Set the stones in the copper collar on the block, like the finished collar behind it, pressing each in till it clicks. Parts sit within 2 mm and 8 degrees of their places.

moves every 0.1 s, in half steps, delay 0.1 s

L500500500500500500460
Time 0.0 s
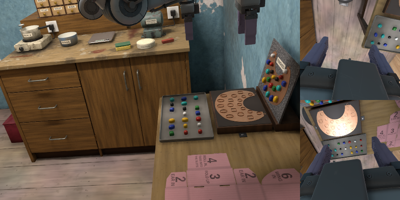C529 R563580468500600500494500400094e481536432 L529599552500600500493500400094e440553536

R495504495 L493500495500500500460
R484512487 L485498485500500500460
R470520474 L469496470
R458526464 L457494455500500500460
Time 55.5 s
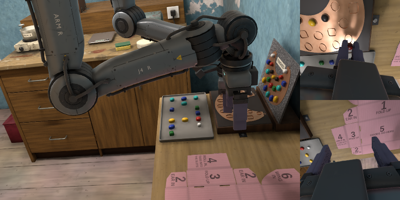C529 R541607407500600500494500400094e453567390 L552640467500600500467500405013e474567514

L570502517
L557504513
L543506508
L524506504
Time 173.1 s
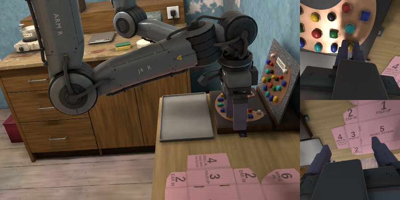C529 R541607407500600500494500400094e453567390 L551645467500600500493500400014e476567512

L500504500500500500506
hold
L500502502500500500500
L500500502
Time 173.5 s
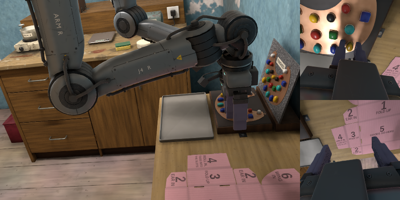C529 R541607407500600500494500400094e453567390 L551646467500600500493500400024e476567512

L500492500
L500486498
L500486500
L500490500
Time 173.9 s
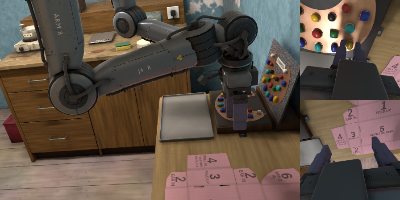C529 R541607407500600500494500400094e453567390 L551644467500600500493500400020e475567512

L500494500
hold
hold
L500500500500500500480
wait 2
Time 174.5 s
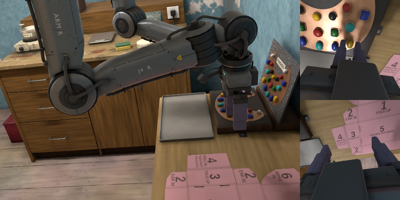C529 R541607407500600500494500400094e453567390 L551643467500600500493500400020e475567512

hold
hold
hold
hold
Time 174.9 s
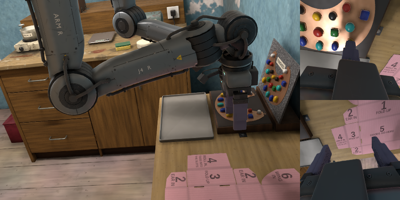C529 R541607407500600500494500400094e453567390 L551643467500600500493500400000e475567512

L500506500
L498512502
L496516501
L493524503
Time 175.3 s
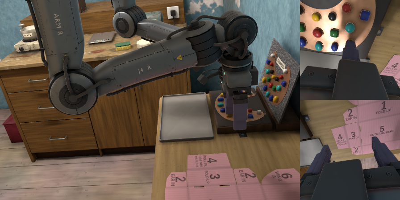C529 R541607407500600500494500400094e453567390 L551643467500600500493500400000e475567512

L491530504
L489536506
hold
hold
L493516503
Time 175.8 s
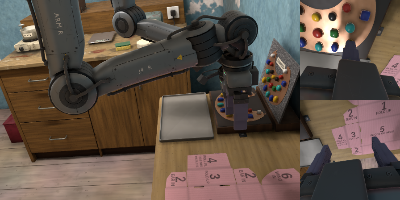C529 R541608407500600500494500400094e453567390 L551644467501600499493499400000e474567512

L498494500
L498476500
L498458502500500500540
L484448511500500500540
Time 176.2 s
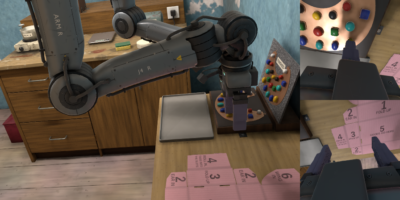C529 R541608407500600500494500400094e453567390 L550641467500600500493500400000e474568513

L465440522500500500540
L447440533500500500540
L435442541500500500540
L428448546500500500540
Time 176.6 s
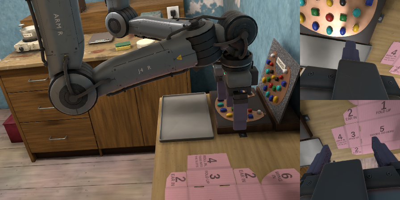C529 R541607407500600500494500400094e453567390 L544629472500600500493500400005e466568518

L426454547500500500540
L431460544500500500540
L438468539502500502540
L451476532502500502532
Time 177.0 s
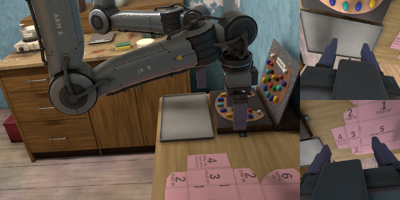C529 R541607407500600500494500400094e453567391 L526617483500600499493499400070e447564530

L463482524
L477490514
L488496508
hold
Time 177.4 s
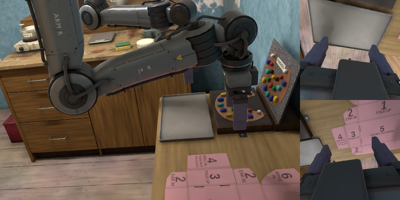C529 R541607407500600500494500400094e453567390 L520614487500600500493500400094e442561533

L498500500
hold
hold
hold
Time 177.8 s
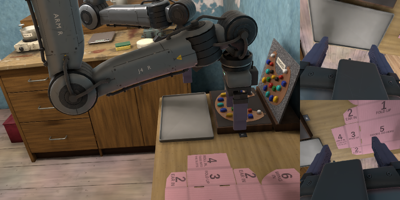C529 R541607407500600500494500400094e453567390 L519614487500600500493500400094e442561534

hold
hold
hold
hold
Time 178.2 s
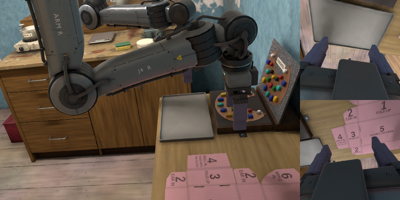C529 R541607407500600500494500400094e453567390 L519614487500600500493500400094e442561534

done
